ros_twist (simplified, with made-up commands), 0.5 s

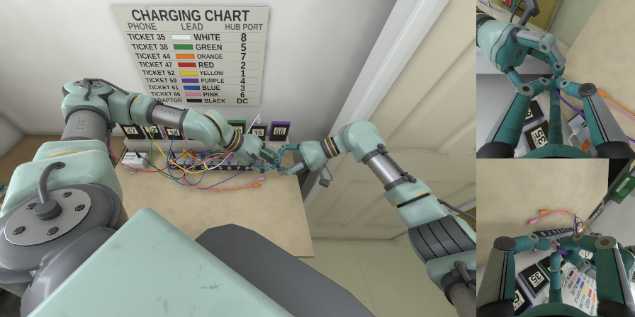R 470 133 108, -42 67 -61, -32 52 79, 18, tips 0 -16 132, 15 8 132, -15 8 132. L 458 151 136, 45 -62 -64, -88 -20 -42, 0, tips 0 7 147, 5 -3 145, -8 -6 147. Base. Head 33 50. Camera 91 44 598, 54 35 -77, 55 -84 0

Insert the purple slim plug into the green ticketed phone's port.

right_twist: {linear: {x: 0.008, y: -0.013, z: 0.009}, angular: {x: 0.00, y: 0.00, z: 0.00}}
right_gripper: {position: 0.023}
right_thumb: {thumb_x: 0.000, thumb_y: 0.000, thumb_z: 0.000}
right_index: {index_x: 0.001, index_y: 0.001, index_z: 0.002}
right_middle: {middle_x: 0.000, middle_y: 0.000, middle_z: 0.000}
left_twist: {linear: {x: 0.000, y: 0.002, z: 0.003}, angular: {x: 0.01, y: 0.01, z: 0.01}}
left_gripper: {position: 0.000}
left_thumb: {thumb_x: 0.000, thumb_y: 0.000, thumb_z: 0.000}
left_index: {index_x: -0.003, index_y: 0.001, index_z: 0.000}
left_middle: {middle_x: 0.000, middle_y: 0.000, middle_z: 0.000}
cmd_vel: {linear: {x: 0.000, y: 0.000}, angular: {z: 0.000}}
head: {pan: 0.00, tilt: 0.00}
